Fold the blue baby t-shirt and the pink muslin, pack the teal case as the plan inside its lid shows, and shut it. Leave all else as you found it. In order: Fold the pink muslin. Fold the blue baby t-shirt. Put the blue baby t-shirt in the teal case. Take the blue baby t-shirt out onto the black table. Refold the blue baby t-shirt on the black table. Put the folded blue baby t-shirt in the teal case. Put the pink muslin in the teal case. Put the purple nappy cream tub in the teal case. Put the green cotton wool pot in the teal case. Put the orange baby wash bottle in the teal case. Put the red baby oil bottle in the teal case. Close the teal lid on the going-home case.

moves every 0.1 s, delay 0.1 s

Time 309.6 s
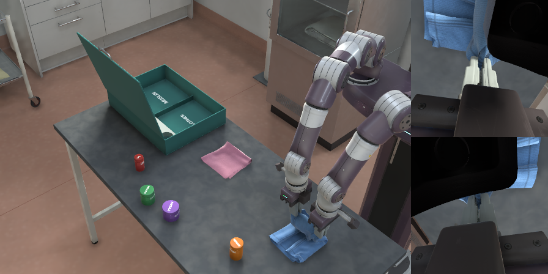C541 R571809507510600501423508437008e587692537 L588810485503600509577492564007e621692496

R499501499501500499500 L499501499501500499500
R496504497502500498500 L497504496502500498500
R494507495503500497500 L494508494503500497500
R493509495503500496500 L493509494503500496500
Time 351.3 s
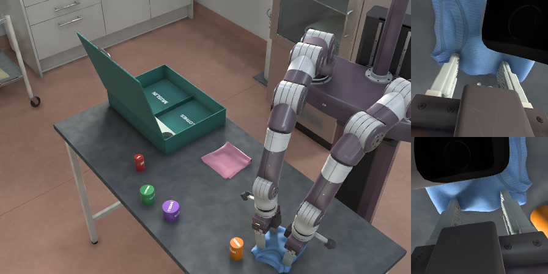C541 R547824490510599493441500419061e558710531 L566826476490599507560500580061e604712497

R501504501 L501501501
R501503502
hold
hold
R501503502501500499503 L501502501
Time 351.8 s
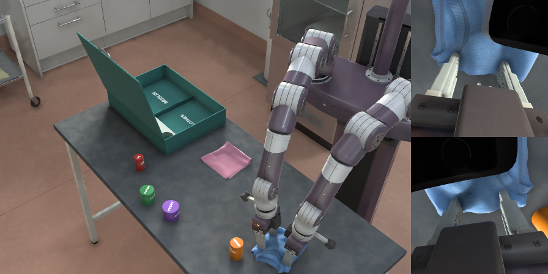C541 R547825490509599492441499419060e558710531 L566826476490599507560500580061e604712497

L501503501
hold
R501503502501500500497
hold
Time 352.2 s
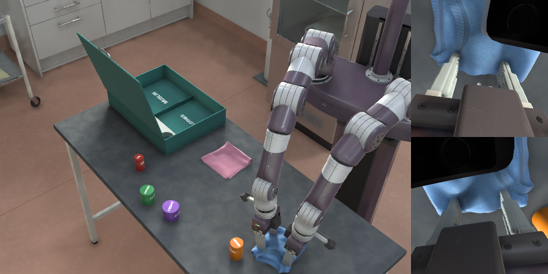C541 R547825490510599492441500419063e558711531 L566827476490599507560500580061e604712497

hold
hold
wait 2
R501503502501500500503
R501503502501500500494 L501502501500500500493
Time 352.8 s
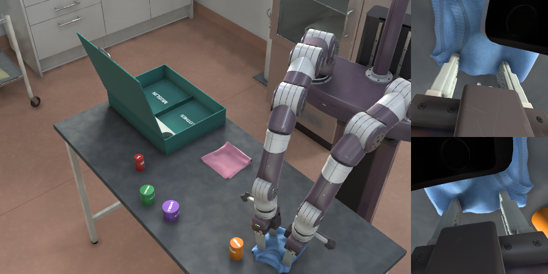C541 R547825490510599492441500419062e558711531 L566827476490599507560500580061e604712497

hold
hold
hold
R501502502500500500490 L501502501500500500491
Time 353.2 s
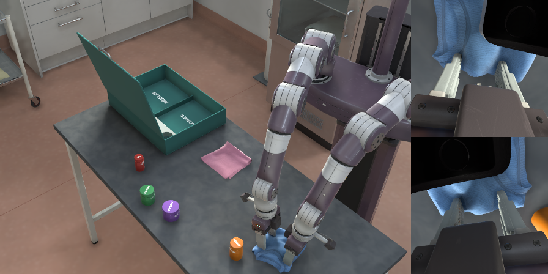C541 R547825490510599492441500419054e558711531 L566827476490599507560500580054e604712497

R501502502500500500490
hold
hold
R501503502501500500493 L501502501500500500492
hold
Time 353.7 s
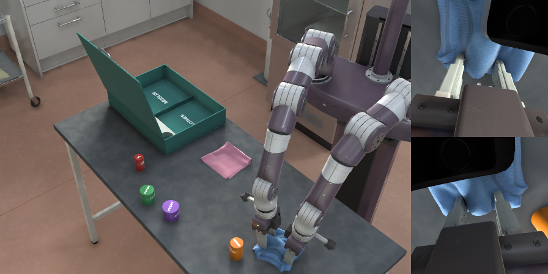C541 R547825490510599492441499420045e558711531 L566826476490599508560500580038e604712497

hold
hold
R501503503501500500490 L502503501499500500492
R501503503501500500490
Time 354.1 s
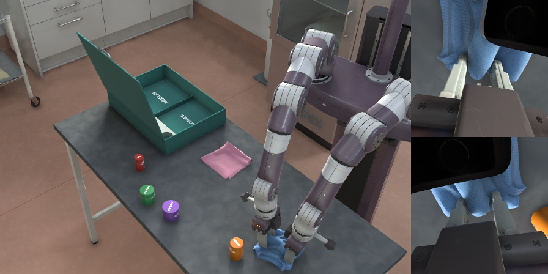C541 R547825490509599492441499420030e558711531 L566826476490599508560500580031e604712497

hold
hold
R502503503501500499492 L501502501500500499490
L501502501500500499490
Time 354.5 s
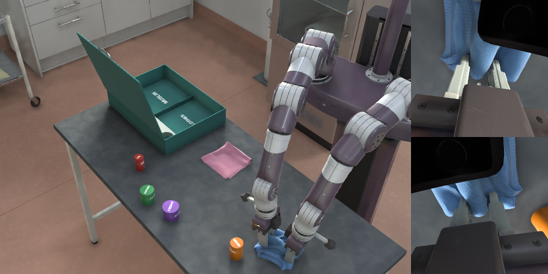C541 R547825490509599492440499420025e558711531 L566826476490599507560501580023e604712497

L501503501500500500490
R501503502 L502503501500500500490
R501503502500500500490 L502503501
hold
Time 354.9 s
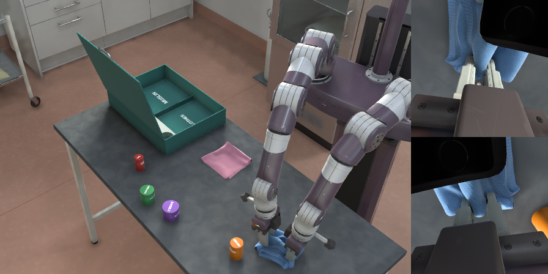C541 R547825490510599492440500420019e558711531 L566826476490599507560501580017e604712497

R501503503501500500500
L502503501500500500508
R501503503501500500491 L502503501500500499490
hold
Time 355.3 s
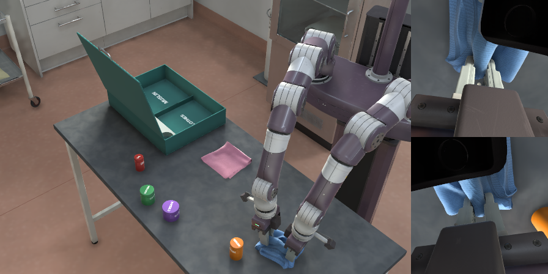C541 R547825490510599492440499420016e558711531 L566826476489599507560501580017e604712497

L502503501500500500496
hold
R502503503501500500492 L502503501500500499493
hold
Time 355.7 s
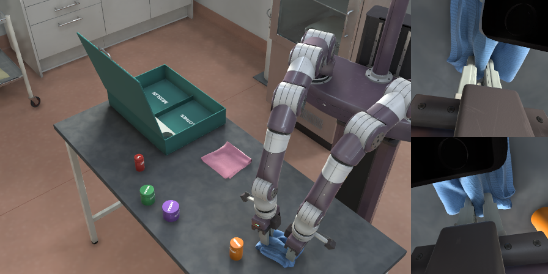C541 R547825490510599492440499420015e558710531 L566826476489599507560501580014e604712497

R501503503501500500493
R501503502501500500493
R501503502501500500493
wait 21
R502503503
R502499503 L503499502
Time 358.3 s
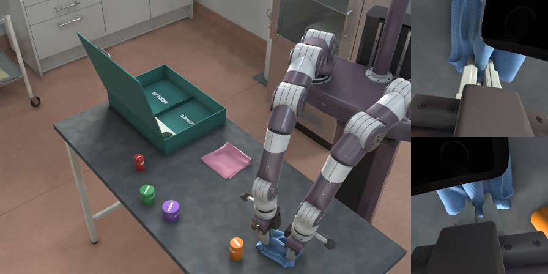C541 R547824490510599492440499420014e558710531 L566826476490599507560500580013e604712497

R502495504 L503494503
R503489505 L503489503
R503484505 L504484504
R504481505 L504481505
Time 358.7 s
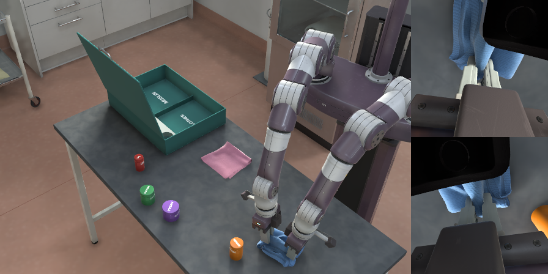C541 R548822491510599492440500420013e558705531 L567823477490599507560500580012e604707498

R504481505 L504481506
R504482506 L504481505
R504482506 L505482505
R504482505 L504482505
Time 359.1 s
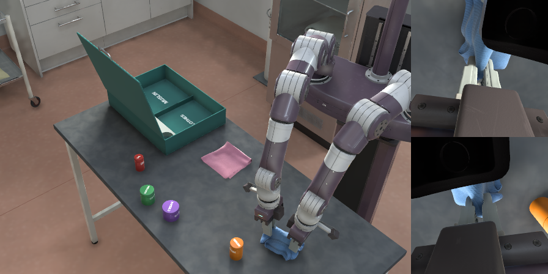C541 R549814493510599492440500420013e559697532 L568816479490599507560500580012e605699499

R503482505 L504482504
R503486504 L504485504
R502490503 L503490503
R501495502
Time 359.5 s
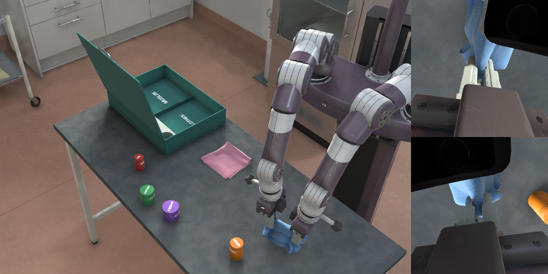C541 R550808494510599492440500420013e560691533 L570809480490599507560500580012e606693500

hold
hold
hold
hold
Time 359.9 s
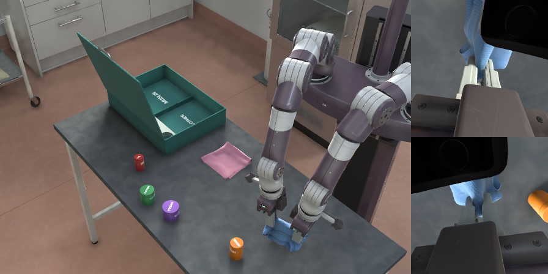C541 R550807495510599493440500420013e560691533 L570809480491599507560500580012e606692500

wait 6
L501498501
hold
hold
hold
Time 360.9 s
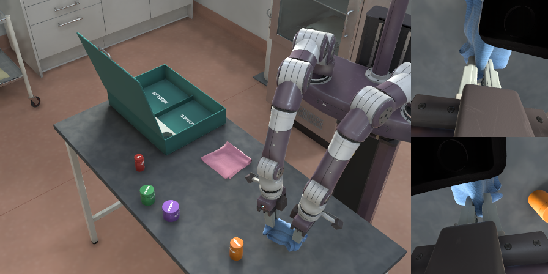C541 R550807495510599493440500420013e560691533 L570809480491599507560500580012e606692500

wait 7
R501493501 L501493500
R501485501 L501486500
R501478501 L501478501
R501474502 L502473502
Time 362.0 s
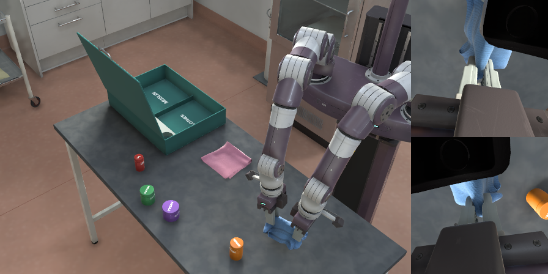C541 R550802495510599492440500420013e560687534 L570804480490599507560500580012e607688500

R500471501 L501471501
R500471501 L501471501
R500472501 L501471501
R500473501 L501472500
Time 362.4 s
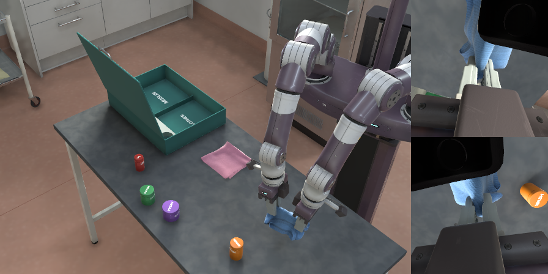C541 R550790495510599492440500420013e562677538 L570792480490599507560500580012e609678502

R500478501 L501478500
R501484500 L501485501
R500491500 L501492501
hold
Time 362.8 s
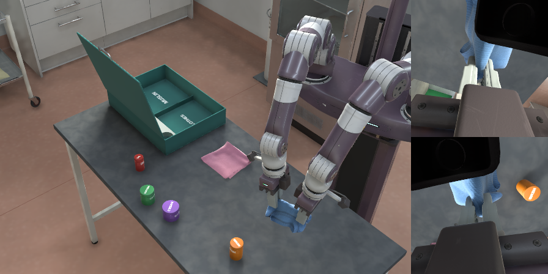C541 R550783495510599493440500420013e563672540 L570785480491599507560500580012e611674504

hold
hold
hold
hold
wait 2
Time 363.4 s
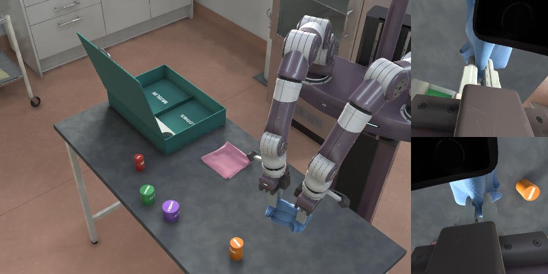C541 R550783495510599493440500420013e563672540 L570785480491599507560500580012e611674504

B499496499
B496490498
B493483496
B490476494
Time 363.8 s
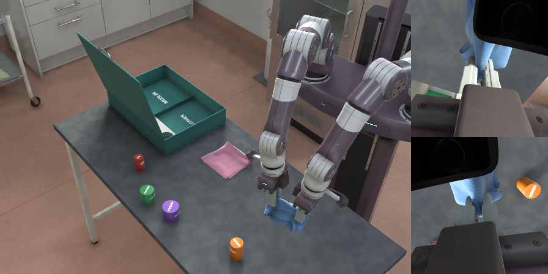C541 R547783499510599493440500420013e560672544 L566785485490599507561500580012e608673507

B488469492
L499498503500500500500 B485462490
B483456488
L500499501 B481451487
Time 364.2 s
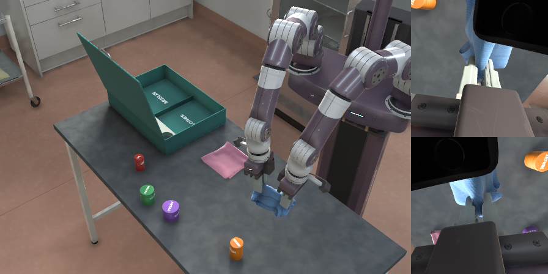C541 R537783515509599493438500422013e550672560 L555785500491599508563500578012e597673522

B479447486
B477442485
B475439484
B474435484
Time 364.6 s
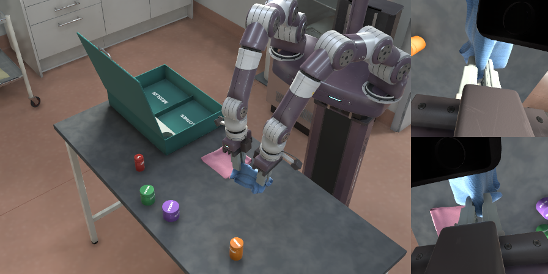C541 R520783541509599492434500425013e536672586 L538785526491599508566500575012e581673546

B473433483
B473432482
B472431482
B472432483
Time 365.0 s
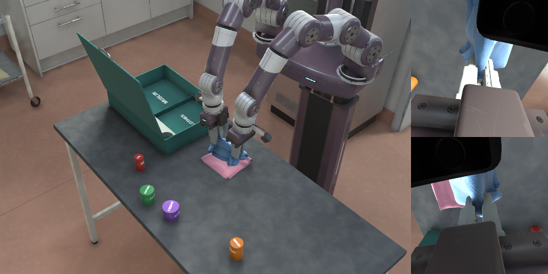C541 R502783574509599491431500428013e520672617 L519785558492599509570500572012e564674575

B472431482
B473434482
B474436483
B476439485
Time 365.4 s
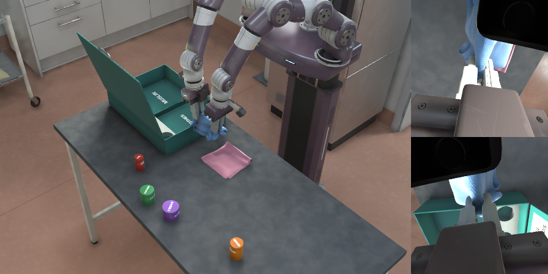C541 R486783607509599491427500432013e507672649 L503785590492599509573500568012e548674605

B478443486
B480448487
B481454488
B484459489
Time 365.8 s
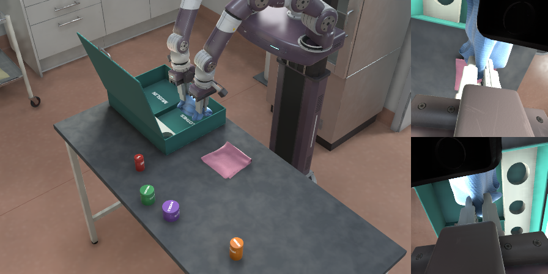C541 R475783634508599490424500434013e497673675 L490785616492599509576500565012e536674629

B486465491
B489472493
B491479494
R502499499 B495486496
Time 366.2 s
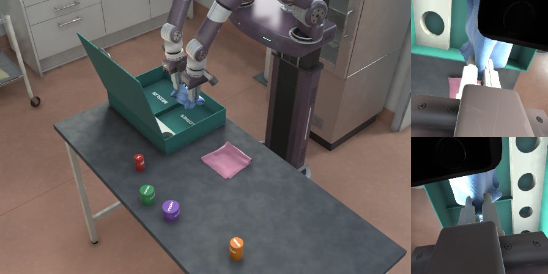C541 R469783649508599490423500436013e492673689 L484785631493599509577500564012e530674643

B497493498
hold
hold
hold
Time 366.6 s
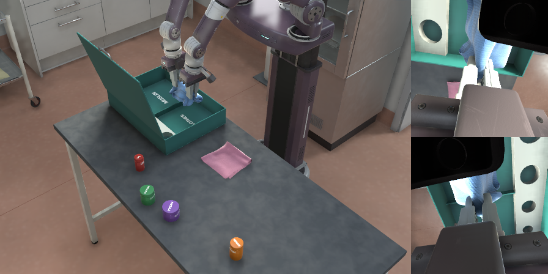C541 R468783651508599491423500436013e491673691 L484785632493599510577500563012e529674645

hold
hold
R500505501 L500504501
R500511500 L499511500
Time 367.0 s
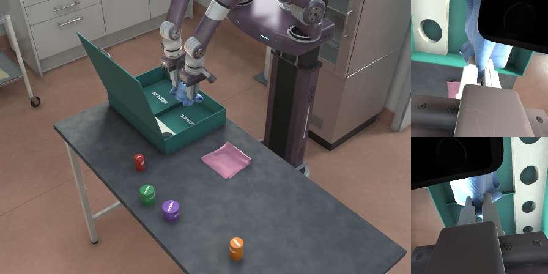C541 R468784651508599491423500436013e491673691 L483786632493599509577500563012e529674645

R499518499 L499518499
R497521499 L498521498
R497524499 L498523498
R498524500 L497523499
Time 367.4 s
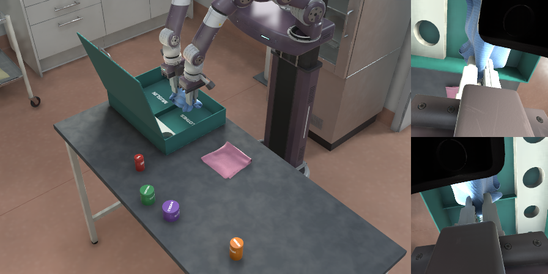C541 R467793650508599491423500436013e489680689 L482794632493599510577499563012e526682643

R498524500 L498523500
R498523499 L498523499
R498523499 L498523499
R498524500 L498523499
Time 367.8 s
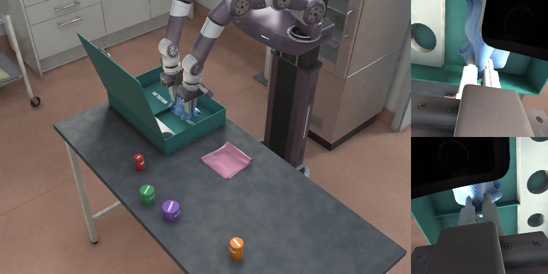C541 R466803649508599491423500436013e487690687 L481805631493599510577499563012e524691642

R499524500 L499523499
R500524500 L500523500
R504522503 L504522503
R508519507 L508520506
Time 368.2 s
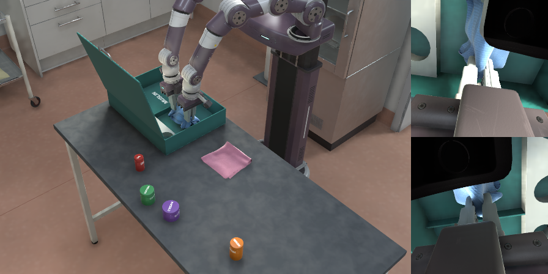C541 R466814650508599491423500436013e486699685 L481815631493599510577499563012e522700642

R512517510 L512518509
R514515512 L514515511
R512511510 L513511510
R510507508 L510507508
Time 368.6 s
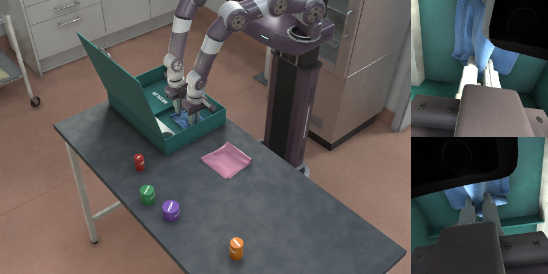C541 R471820654508599491423500436013e486702685 L486822635493599509577500563012e522703643

L505502504
hold
R501500501
hold
L501500500
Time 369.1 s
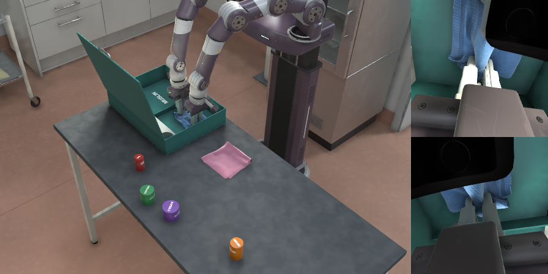C541 R472821654508599490423500437013e487702685 L487823636493599509577500563012e522703643

R501504501 L501505500
R501508501 L501509501
L501507501
R500503501
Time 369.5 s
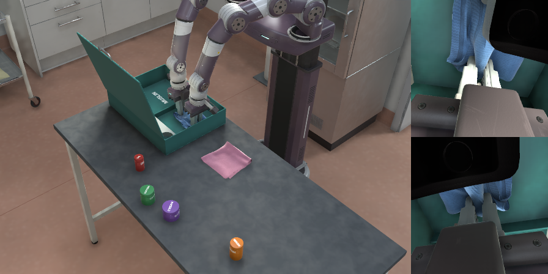C541 R472823655508599490423500436013e487704685 L487824636492599509577500563012e522705643

hold
hold
hold
R501502501500500500510 L502504500500500500510
R501502501500500500507 L502504500500500500508
